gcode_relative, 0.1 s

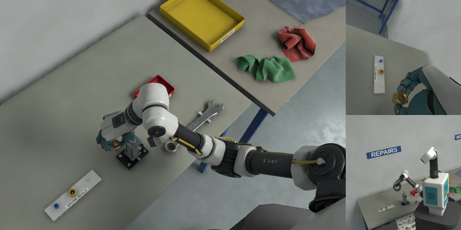R 529 -277 227, 0 -1 -100, 93 37 0, 21, tips 15 30 124, 24 66 125, 6 65 124, -10 42 56, -22 41 51. Base. Camera 408 134 1157, -3 -50 -86, -99 -13 11

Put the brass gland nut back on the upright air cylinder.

G91 G1 X-6.1 Y-11.5 Z2.2 A-0.2 B-0.1 C3.9 S6.0
